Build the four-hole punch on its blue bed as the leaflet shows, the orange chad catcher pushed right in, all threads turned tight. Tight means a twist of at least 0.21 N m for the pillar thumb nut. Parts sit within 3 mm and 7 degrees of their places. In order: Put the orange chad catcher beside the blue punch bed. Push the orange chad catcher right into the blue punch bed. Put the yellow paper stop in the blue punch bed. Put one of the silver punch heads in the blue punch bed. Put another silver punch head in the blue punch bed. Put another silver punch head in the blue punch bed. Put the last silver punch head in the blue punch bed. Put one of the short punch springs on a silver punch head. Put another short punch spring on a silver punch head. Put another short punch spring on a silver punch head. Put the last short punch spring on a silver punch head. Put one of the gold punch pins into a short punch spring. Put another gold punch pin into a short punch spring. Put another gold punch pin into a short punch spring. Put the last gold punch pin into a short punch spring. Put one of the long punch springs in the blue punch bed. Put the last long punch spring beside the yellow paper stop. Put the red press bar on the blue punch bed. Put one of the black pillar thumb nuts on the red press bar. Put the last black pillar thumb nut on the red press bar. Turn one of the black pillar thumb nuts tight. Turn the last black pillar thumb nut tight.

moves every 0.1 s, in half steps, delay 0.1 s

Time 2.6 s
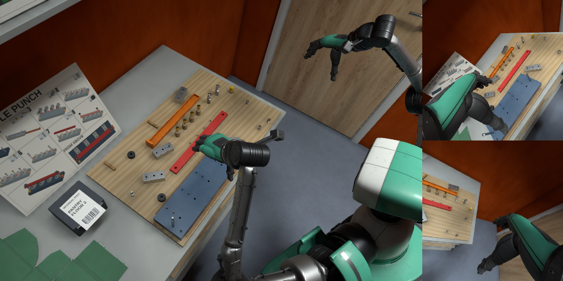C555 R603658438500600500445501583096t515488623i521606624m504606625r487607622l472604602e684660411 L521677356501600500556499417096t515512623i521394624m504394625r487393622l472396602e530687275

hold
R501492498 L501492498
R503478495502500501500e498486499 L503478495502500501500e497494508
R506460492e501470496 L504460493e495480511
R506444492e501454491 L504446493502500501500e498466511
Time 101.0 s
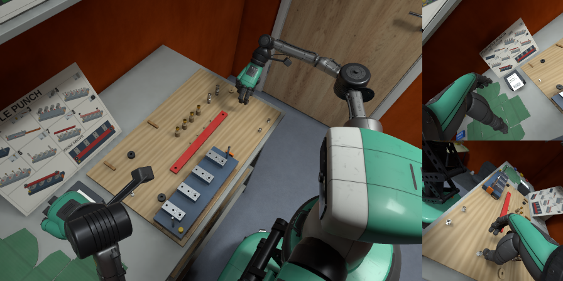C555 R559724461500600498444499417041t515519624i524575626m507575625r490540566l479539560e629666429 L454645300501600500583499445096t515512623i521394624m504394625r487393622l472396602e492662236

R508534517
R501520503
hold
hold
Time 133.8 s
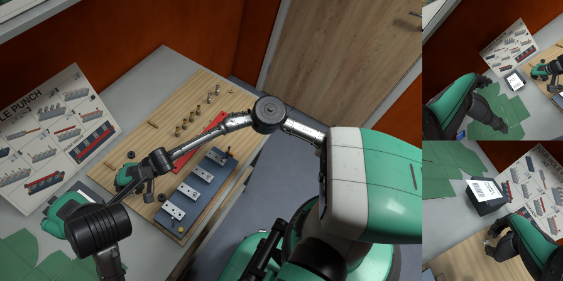C555 R456731355500600501400500508023t515528624i524566625m506566625r490540566l478539559e556665389 L454645300501600500583499445096t515512623i521394624m504394625r487393622l472396602e492662236

R500520500
R500512500
R500504500
hold
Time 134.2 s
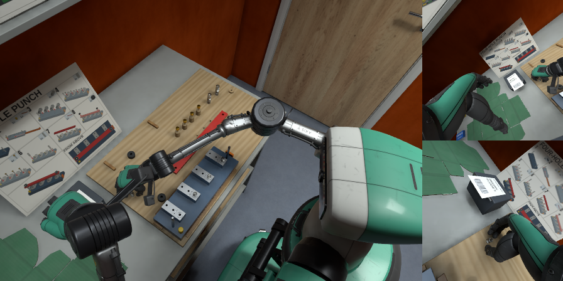C555 R456733355500600501400500508023t515528624i524566625m506566625r490540566l478539559e556667389 L453645300501600500583499445096t515512623i521394624m504394625r487393622l472396602e492662236

hold
Rt500504500i500495500m500495500
hold
Ri500495500m500495500
Rt500503501i500495500m500495500
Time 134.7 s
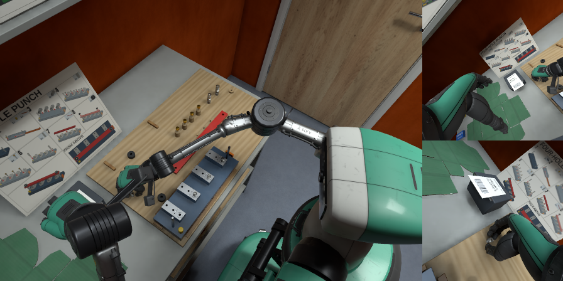C555 R456734355500600501400500508015t515531624i524562625m506561626r490540566l478539559e556667389 L453645300501600500583499445096t515512623i521394624m504394625r487393622l472396602e492662236

Rt500503501i500495500m500495500
Rt500504500i500494500m500494500
Rt500506500i500494500m500494500
Rt500506500i500494500m500495500
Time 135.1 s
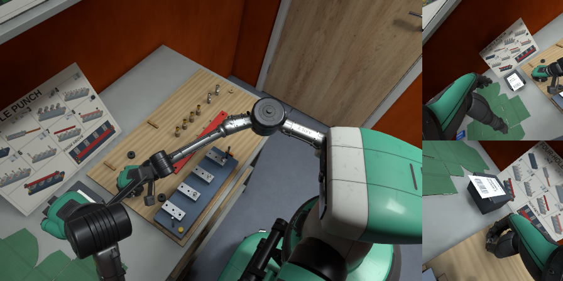C555 R456734355500600501400500508006t515534625i524556626m506555626r490540566l478539559e556667389 L453645300501600500583499445096t515512623i521394624m504394625r487393622l472396602e492662236

Rt500505498i499498498m500499498r500501499
Rt501507497i499498498m500498498r500500497l500500498
R500494500m500498498
R500482500r500500497l501500497
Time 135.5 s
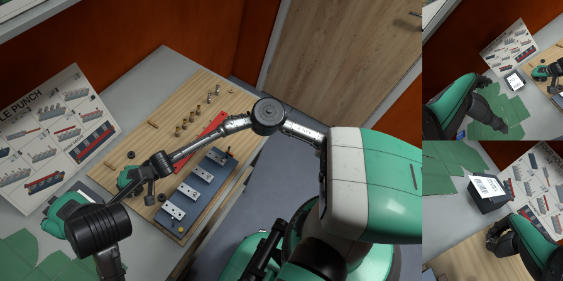C555 R456733355500600501400500508004t515536624i524555625m506555626r490540564l478539558e556667389 L453645300501600500583499445096t515512623i521394624m504394625r487393622l472396602e492662236

R507464497i499497499r500500497
R516448494l501501498
R534442485
R561446471r500501498l500501498
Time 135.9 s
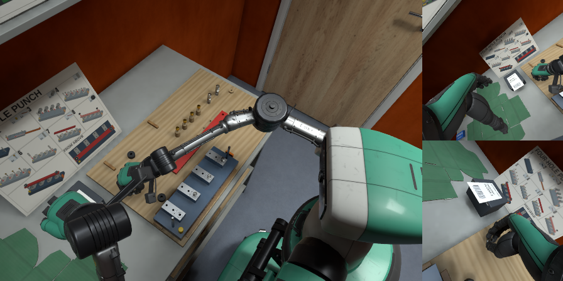C555 R459724354500600501400499508004t515536624i524555625m506555625r490540561l479540555e558662392 L453645300501600500583499445096t515512623i521394624m504394625r487393622l472396602e492662236

R586454459
R601458450
R608464447e535456533
R611466447e532454524
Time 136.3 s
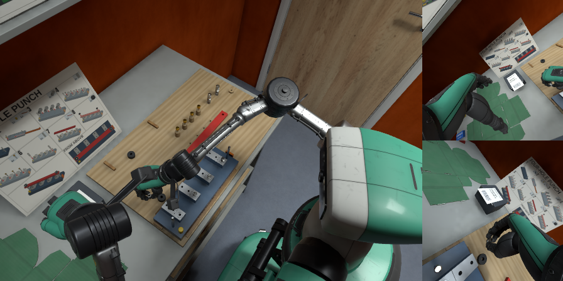C555 R475717346499600501400499508004t515536624i524555625m506555625r490541560l479541554e563655398 L453645300501600500583499444096t515512623i521394624m504394625r487393622l472396602e492662236

R603478451e527464518
R588494458e517478511
R562512469499498497500e508494506
R533524483e501504503
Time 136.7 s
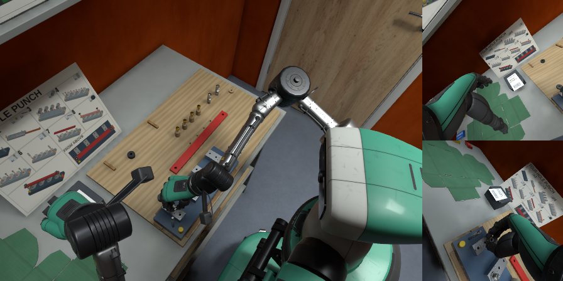C555 R495714336499600501400499508004t515536624i524555625m506555625r490541559l479541554e568648402 L454645300501600500583499444096t515512623i521394624m504394625r487393622l472396602e492662237

R511522495
R503514499
hold
hold
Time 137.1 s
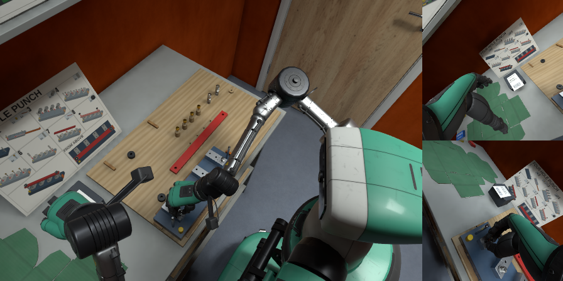C555 R496717335500600501400500507004t515536624i524555625m506555625r490541559l479541554e568649402 L453645300501600500583499445096t515512623i521394624m504394625r487393622l472396602e492662236

hold
R498502499494502491500
R497506501488502485500
R497510501486500481500
R499510502488500485500
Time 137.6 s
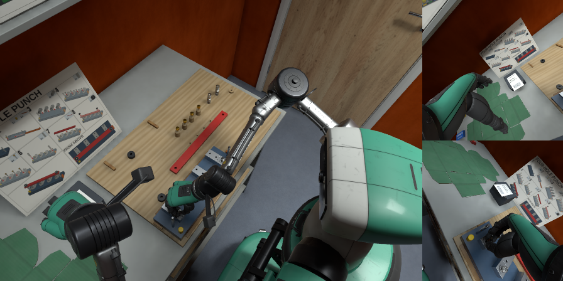C555 R496718335505600497400505508004t515536624i524555625m506555625r490541559l479541554e568650403 L454645300501600500583499445096t515512623i521394624m504394625r487393622l472396602e492662236

R500508500494500491500
R500508500498500496500
R494504501
R493502503
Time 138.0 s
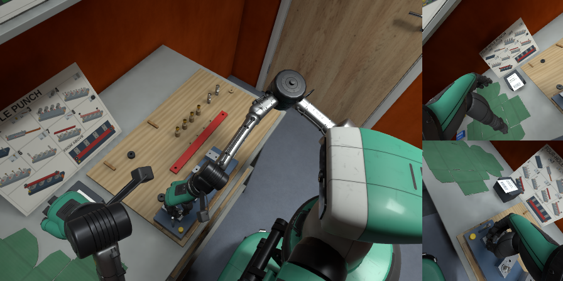C555 R496720335513599491401513507004t515536624i524555625m506555625r490541559l479541554e567653403 L454645300501600500583499445096t515512623i521394624m504394625r487393622l472396602e492662237

R495500504502500504500
R502500504504500508500
R504500501508500513500
R505500496512500515500e500482493
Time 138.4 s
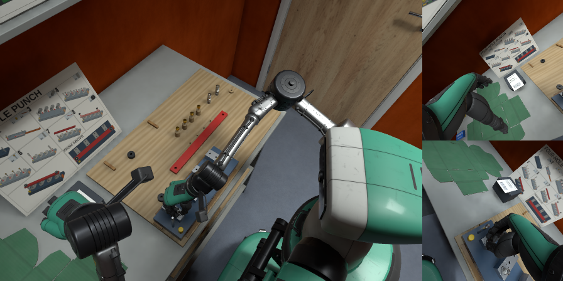C555 R495720336509599493401510508004t515536624i524555625m506555625r490541559l479541554e568653403 L453645300501600500583499445096t515512623i521394624m504394625r487393622l472396602e492662237

R506500494510500514500
R506500494508500513500
hold
hold
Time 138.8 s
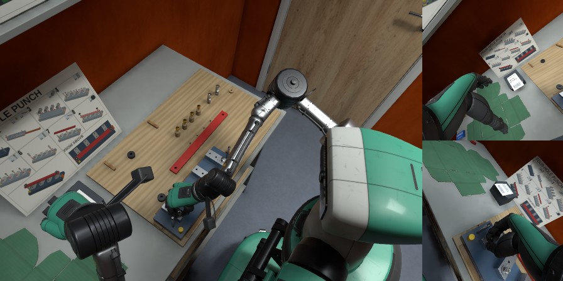C555 R496720335501600499400501508004t515536624i524555625m506555625r490541559l479541554e567650402 L454645300501600500583499445096t515512623i521394624m504394625r487393622l472396602e492662236

hold
Rt500502499i500498499m500498499
Rt500501500i500500501m500499500
Rt500499500i500501500m500501500
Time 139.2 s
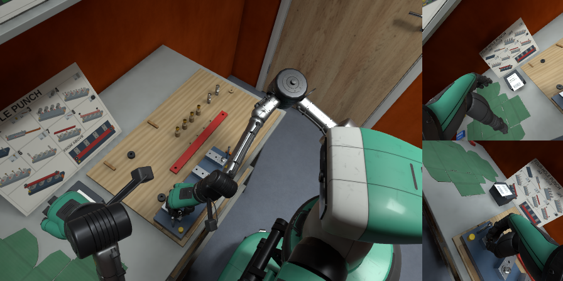C555 R496720335500600500400500508004t515535624i524555625m506555625r490541559l479541554e567650402 L453645300501600500583499445096t515512623i521394624m504394625r487393622l472396602e492662236

Rt500499500i500502500m500502500
Rt500498500i500503500m500503500
Rt500497500i500503500m500503500
Rt500492500i500509500m500510500r500500502l500500502
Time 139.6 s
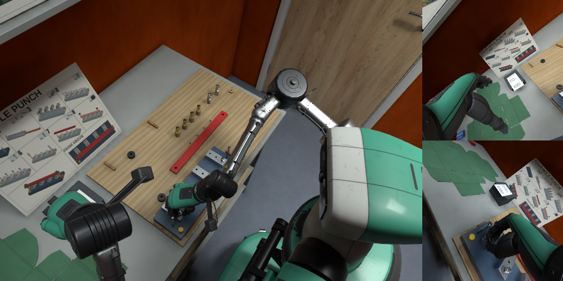C555 R496720335500600500400500508009t515533624i524558626m506557626r490541559l479541554e567650402 L453645300501600500583499445096t515512623i521394624m504394625r487393622l472396602e492662236

Rt500494500r500500504l500499504
Rr500500504
Rr500500504l501499503
Rl501499502
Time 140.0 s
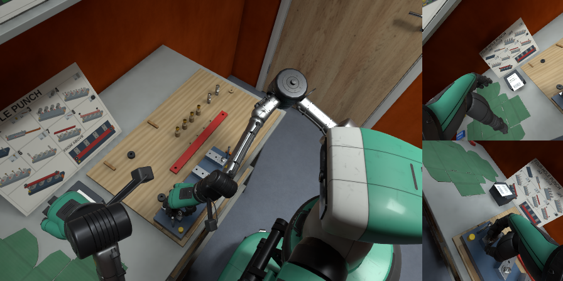C555 R496720335500600500400500508024t515527624i524566626m506566626r490540563l478540557e567650402 L453645300501600500583499445096t515512623i521394624m504394625r487393622l472396602e492662236

Rl500500501
R500492500l500500501
R500478500
R501458510
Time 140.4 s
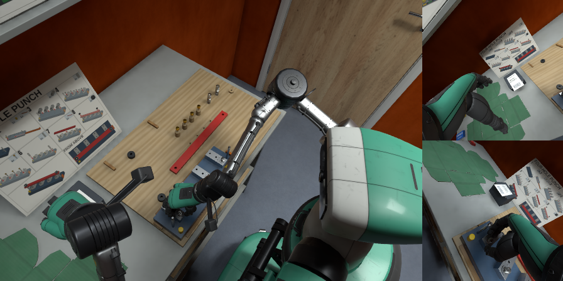C555 R496719335500600500400500508025t515527624i524566626m506567626r490540566l479539559e568650402 L453645300501600500583499445096t515512623i521394624m504394625r487393622l472396602e492662236

R501440527
R500444558e543476533
R498468593e558490551
R499492620e565510561
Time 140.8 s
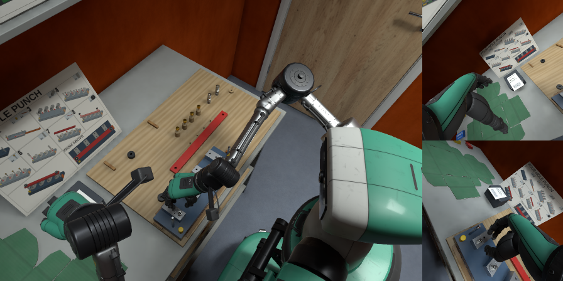C555 R496709343500600500400500508025t515527624i524566626m506567626r490540566l479539559e575646408 L453645300501600500583499445096t515512623i521394624m504394625r487393622l472396602e492662236

R499506631e568522560
R497506633e570520554
R499512631e565522546
R499508631e561524538
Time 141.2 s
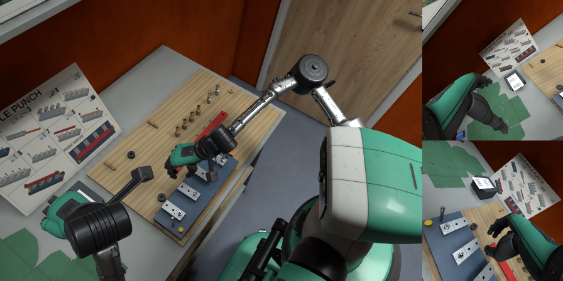C555 R496710365500600500400500508025t515527624i524566626m506567626r490540566l479539559e586649417 L453645300501600500583499444096t515512623i521394624m504394625r487393622l472396602e492662236

R499510631e560522533
R497508633
R499506631
R500510630
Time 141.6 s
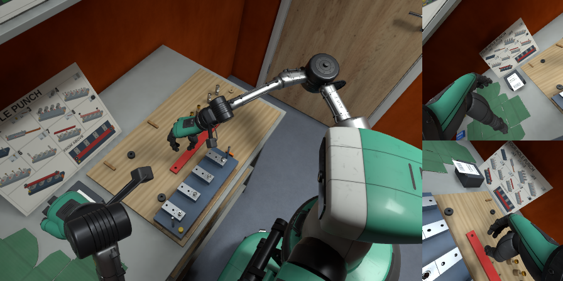C555 R496712395500600499400500508025t515527624i524566626m506567626r490540566l479539559e600655425 L453645300501600500583499444096t515512623i521394624m504394625r487393622l472396602e492662236

R499508631
R497514623e514516507
R499526605503500499500
R500534572
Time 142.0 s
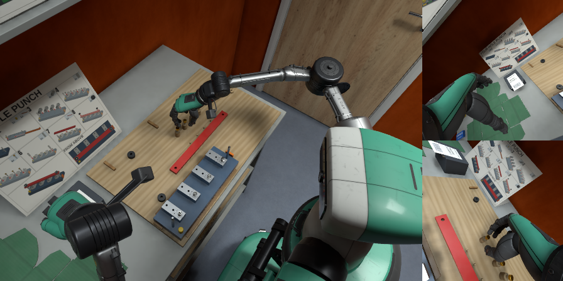C555 R496714418500600499400500508025t515527624i524566626m506567626r490540566l479539559e604659427 L454645300501600500583499445096t515512623i521394624m504394625r487393622l472396602e492662236

R500534536
R501526510
hold
hold
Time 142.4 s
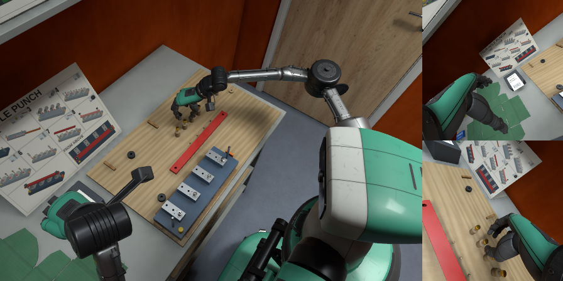C555 R496721428500600500400500508025t515527624i524566626m506567626r490540566l479539559e604662427 L453645300501600500583499445096t515512623i521394624m504394625r487393622l472396602e492662237

hold
hold
R500508500
R500518500499500502500
R501524498
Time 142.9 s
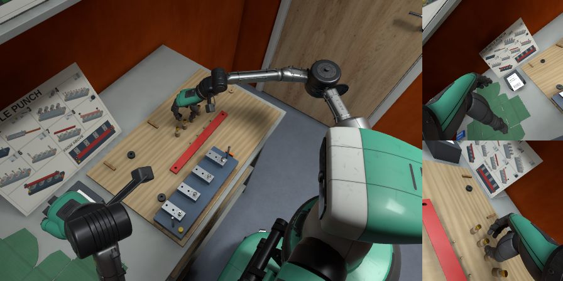C555 R496721428500600501400500508025t515527624i524566626m506567626r490540566l479539559e604662427 L454645300501600500583499445096t515512623i521394624m504394625r487393622l472396602e492662237

R501520498
R500512500
hold
R500500500
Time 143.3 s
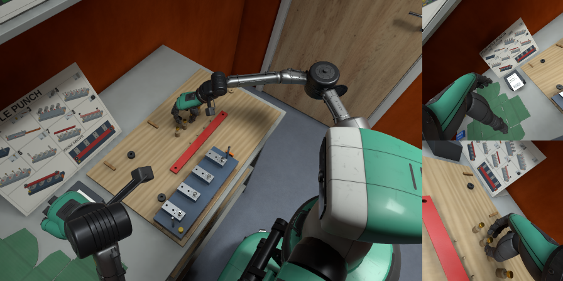C555 R496726428500600500400500508025t515527624i524566626m506567626r490540566l479539559e604664427 L454645300501600500583499445096t515512623i521394624m504394625r487393622l472396602e492662237

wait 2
Rt500505500i499493500m500494500
hold
Rt500505500i500493500m500494500
Rt500505500i500493499m500494499
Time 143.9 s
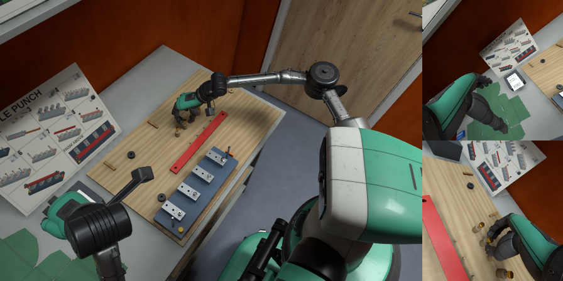C555 R496726428500600500400500508015t515531624i523560626m506561626r490540566l479539559e604664427 L453645300501600500583499445096t515512623i521394624m504394625r487393622l472396602e492662237

Rt500505500i500493500m500494500
Rt500505500i500493500m500495500
Rt500499500i500499499
Rt501506498i499496498m500498498
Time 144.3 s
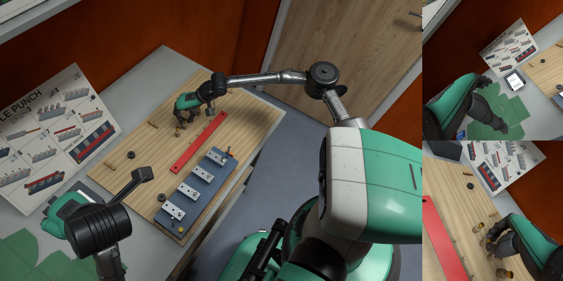C555 R496725428499600500400499508007t515534625i524555627m506556626r490540566l479539559e604664427 L454645300501600500583499445096t515512623i521394624m504394625r487393622l472396602e492662237

Rt501511496i498495497m500497497r500500497l500500497
Rt501510497m500498498
R500492500t501507498i499496498m500498499r500500497
R500478500r500500497l501501498
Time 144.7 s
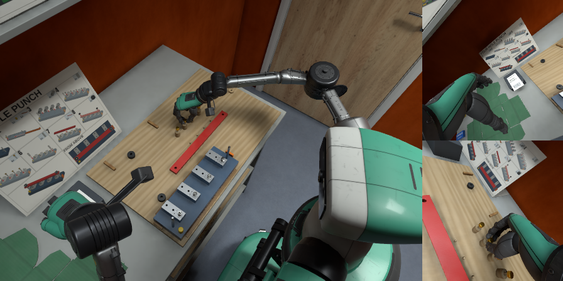C555 R496726428500600500400500508006t515535624i524555626m506556625r490540563l479539557e604664427 L453645300501600500583499445096t515512623i521394624m504394625r487393622l472396602e492662237

R500458500l501501498
R501440498r500501497l500501498
R506426487e507466497
R513422470
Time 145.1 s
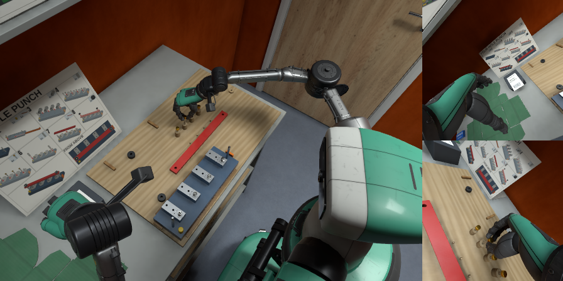C555 R496717427499600500400499508006t515535624i524555625m506556625r490541560l479541554e605660427 L453645300501600500583499445096t515512623i521394624m504394625r487393622l472396602e492662237

R522432442
R535456412
R542472394t501507498i499495499m500497499r499501499l500500499
R546480384t501508498m500496499
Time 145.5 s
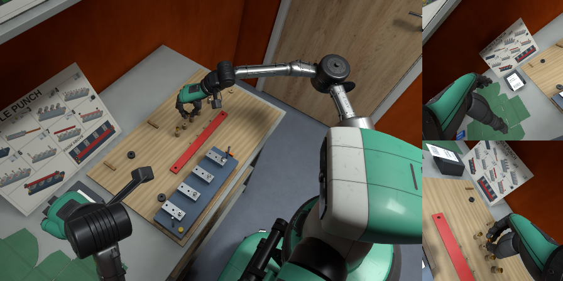C555 R501705414499600500400499508006t515535624i524555626m506556625r490541559l478541554e610655427 L453645300501600500583499445096t515512623i521394624m504394625r487393622l472396602e492662236

R546482381i498494498m500496498r500501498l500501498e512476496
R546484381t501509498r500501498e506472494
R546484381l500501498e496472492
R547486383e485476490
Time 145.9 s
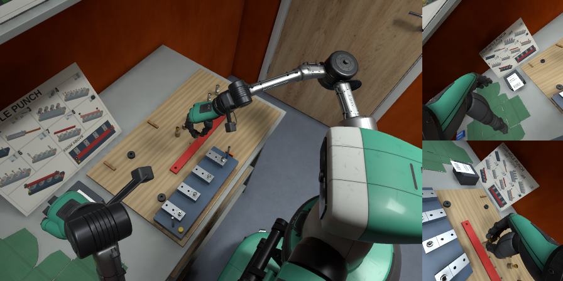C555 R509702394499600500400499508006t515534625i524555626m506556625r490542557l478542552e611652427 L454645300501600500583499445096t515512623i521394624m504394625r487393622l472396602e492662236

R544492392e479476488
R536508406e475482490
R523520436e476494493
R512528467e485500497
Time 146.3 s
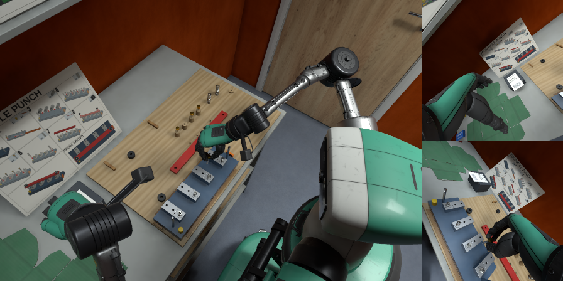C555 R517701372499600501400499508006t515535625i524555626m506556625r490543556l478542551e608647425 L454645300501600500583499445096t515512623i521394624m504394625r487393622l472396602e492662236

R506524492
R503512499t501507498i499496499m500498499
R500502500r500500501l501499501
hold
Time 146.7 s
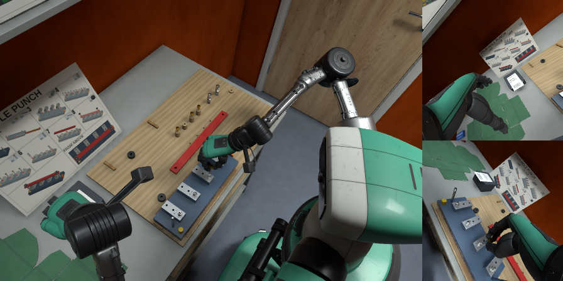C555 R519705368500600500400499508006t515535625i524555626m506556625r490543556l478542551e606647424 L453645300501600500583499445096t515512623i521394624m504394625r487393622l472396602e492662237

Rt501506498i499495498l501499502
hold
R499506502497500498500
R497512501492500497500
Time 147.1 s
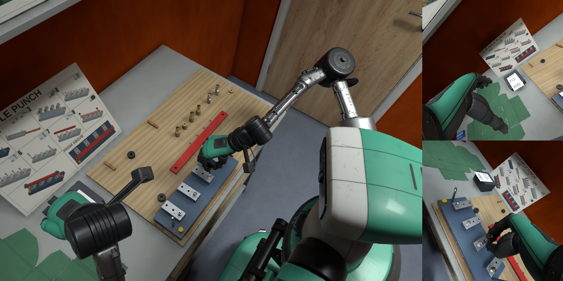C555 R519705367500600500400500508006t515535624i524555626m507556625r490543558l479541553e606647424 L453645300501600500583499445096t515512623i521394624m504394625r487393622l472396602e492662237

R497516501
R500516500
R502518501
R503520499
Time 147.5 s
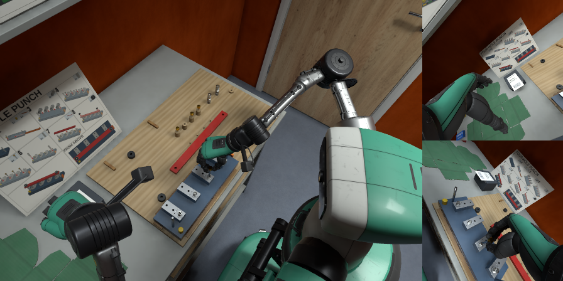C555 R518708368501600497400501508006t515534624i524555626m507556625r490543558l479541553e605649425 L453645300501600500583499445096t515512623i521394624m504394625r487393622l472396602e492662237

R500518500
R500518500
R500520500
R500524500
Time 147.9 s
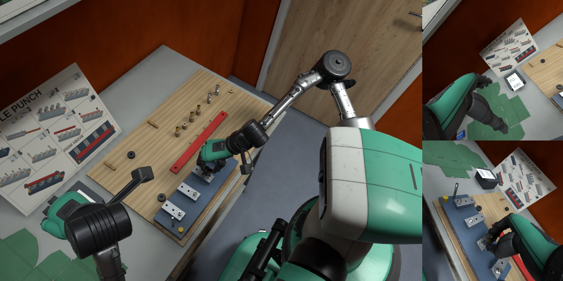C555 R518712368501600497400501508006t515534624i524555626m507556625r490543558l479541553e605651425 L454645300501600500583499445096t515512623i521394624m504394625r487393622l472396602e492662237

R500526500
R500524500
R501516498
hold
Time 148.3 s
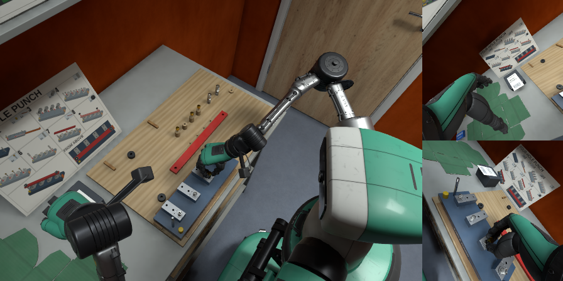C555 R518718368501600497400501508006t515534624i524555626m507556625r490543558l479541553e604654426 L453645300501600500583499445096t515512623i521394624m504394625r487393622l472396602e492662237

hold
hold
Rt501503499i500498499m500499499
Rt500501500i500499500m500499500
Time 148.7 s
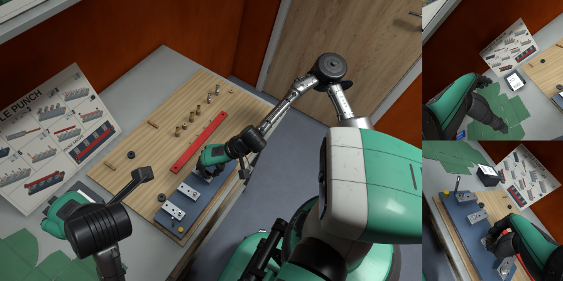C555 R518718367501600497400501508006t515534624i524555626m507556625r490543558l479541553e604654426 L454645300501600500583499445096t515512623i521394624m504394625r487393622l472396602e492662237

Rt500499500i500501500m500501500
Rt500498500i499502500m500502500
Rt500498500i499503500m500503500
Rt500497500i500503500m500503500
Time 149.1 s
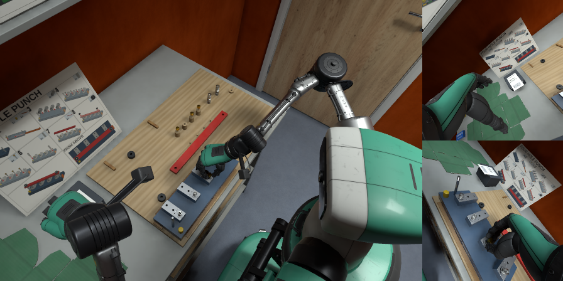C555 R518718367501600497400501508009t515533625i524557626m507557625r490543558l479541553e604654426 L453645300501600500583499445096t515512623i521394624m504394625r487393622l472396602e492662237

Rt500493500i500510500m500508500r500498502l500500502
Rt500495500r500498504l500500503
Rr500500504l500500503
Rr500500504l500500503
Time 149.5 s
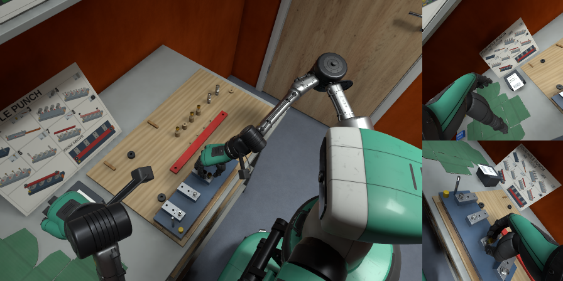C555 R518718367501600497400501508023t515527625i524565626m507565625r490541560l478541555e604654426 L454645300501600500583499445096t515512623i521394624m504394625r487393622l472396602e492662237

hold
Ri500499500r500500502
R500492500r500500502l500499501
R500478500
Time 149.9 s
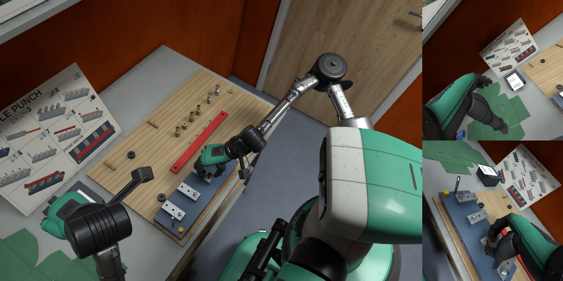C555 R518718367501600497400501508026t515526625i524567626m507566625r490541564l478541558e604654426 L454645300501600500583499445096t515512623i521394624m504394625r487393622l472396602e492662237

R499458512r500499501e516480498
R498442528r500499501l501500501e527476499
R493446558
R488474593501500498500l501500501
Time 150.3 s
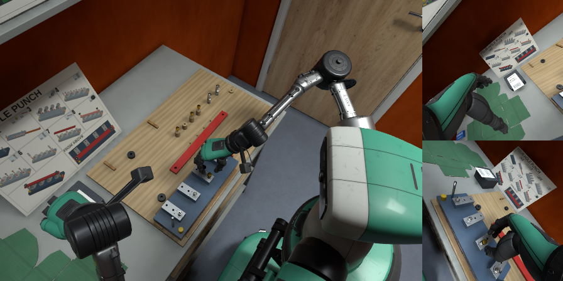C555 R518709371501600497400501508025t515526625i524566626m507566625r490540566l479540559e609650426 L454645300501600500583499444096t515512623i521394624m504394625r487393622l472396602e492662237

R483496619503500499500l500499501
R484512629
R482514630502500501500e538524508
R482514630502500501500e527518506
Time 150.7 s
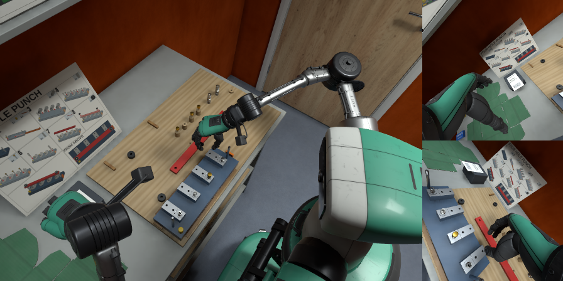C555 R515708394501600498400501508025t515526625i524566626m507566625r490540566l479539560e618656428 L453645300501600500583499444096t515512623i521394624m504394625r487393622l472396602e492662237

R482514630e517514504
R484516629
R482514630503500502500
R482514630
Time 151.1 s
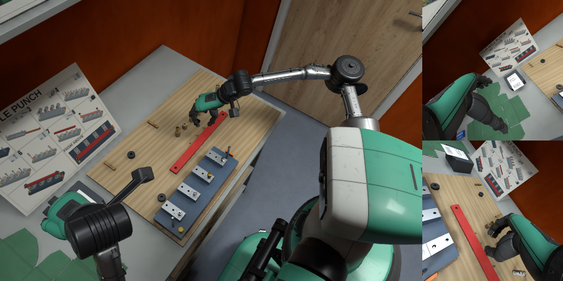C555 R512712421501600498400501508025t515526625i524566626m507566625r490540566l479539560e620659429 L454645300501600500583499445096t515512623i521394624m504394625r487393622l472396602e492662237

R483520619
R486530599503500499500
R490536568
R495536535e488508499
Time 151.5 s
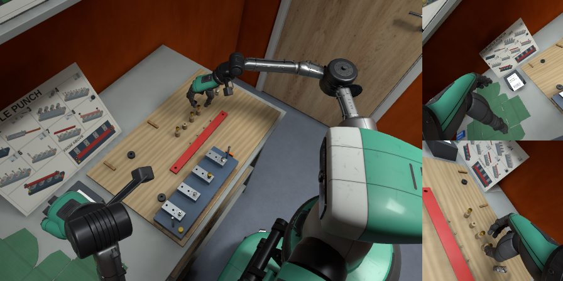C555 R509715441500600499400500508025t515526625i524566626m507566625r490540566l479539560e616662429 L454645300501600500583499445096t515512623i521394624m504394625r487393622l472396602e492662237

R499526512
R502512501
hold
hold
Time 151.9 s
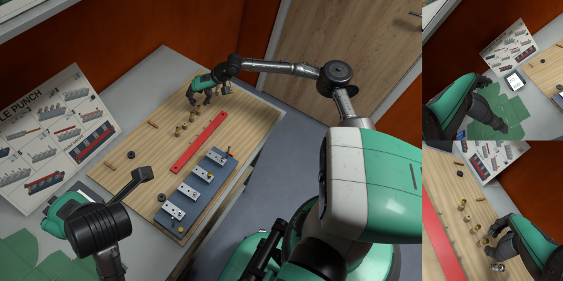C555 R509721446501600500400501508025t515526625i524566626m507566625r490540566l479539560e614664429 L454645300501600500583499444096t515512623i521394624m504394625r487393622l472396602e492662237

hold
R498508499502500501500
R499516497
R501522498
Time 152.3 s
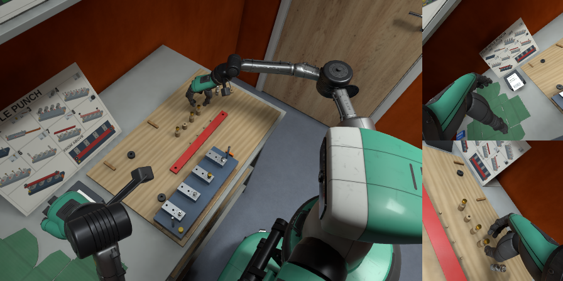C555 R509723446500600501400500508025t515526625i524566626m507566625r490540566l479539560e615664429 L454645300501600500583499445096t515512623i521394624m504394625r487393622l472396602e492662236

R500520500
R500514500
hold
hold
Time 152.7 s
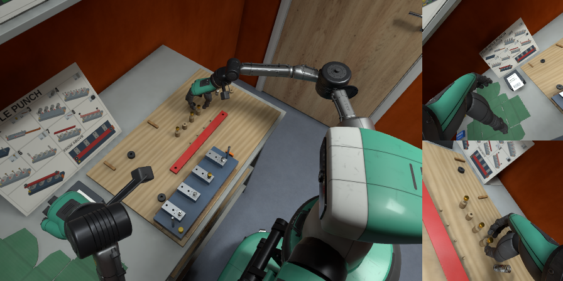C555 R509726446500600501400500508025t515526625i524566626m507566625r490540566l479539560e614665429 L453645300501600500583499445096t515512623i521394624m504394625r487393622l472396602e492662237

hold
Rt500506500i500493500m500496501
hold
Rt500506500i500492499m500495500
Rt500505499i500493499m500494499
